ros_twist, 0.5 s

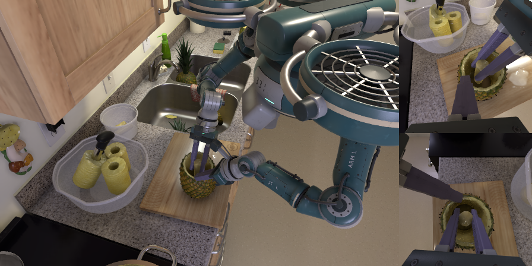R 322 -50 134, 36 28 -89, 62 -79 0, 24. L 335 -10 139, 37 -60 -71, -86 -52 0, 0. Camera 583 494 854, -33 -66 -68, -89 45 -1

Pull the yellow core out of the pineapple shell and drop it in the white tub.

right_twist: {linear: {x: 0.000, y: 0.000, z: 0.039}, angular: {x: 0.00, y: 0.00, z: 0.00}}
right_gripper: {position: 0.000}
left_twist: {linear: {x: 0.000, y: 0.001, z: 0.002}, angular: {x: 0.00, y: 0.00, z: 0.00}}
left_gripper: {position: 0.000}
